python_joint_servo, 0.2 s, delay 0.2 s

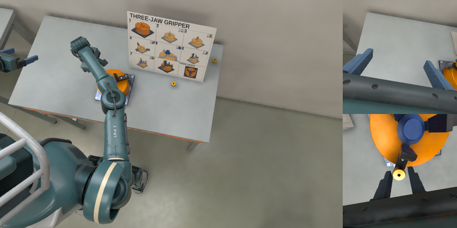R joints 77 -17 -80 33 -108 87 138, 543 95 113, -1 0 -100, -100 -2 1, 34. L joints 10 41 16 122 -135 85 7, 488 384 239, 74 -6 -67, -8 -100 0, 110. Torso joints 492. Base. Camera 150 -385 1079, 25 7 -97, 23 -97 -1
right.servo_j([1.343, -0.298, -1.399, 0.568, -1.885, 1.517, 2.405])
right.gripper.move(0.034)
left.servo_j([0.171, 0.717, 0.272, 2.128, -2.350, 1.488, 0.119])
left.gripper.move(0.110)
torso.move(0.492)
base.move(0.000, 0.000, 0.000)

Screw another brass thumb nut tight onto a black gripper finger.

right.servo_j([1.376, -0.221, -1.383, 0.735, -1.884, 1.536, 2.486])
right.gripper.move(0.045)
left.servo_j([0.172, 0.717, 0.271, 2.129, -2.351, 1.489, 0.120])
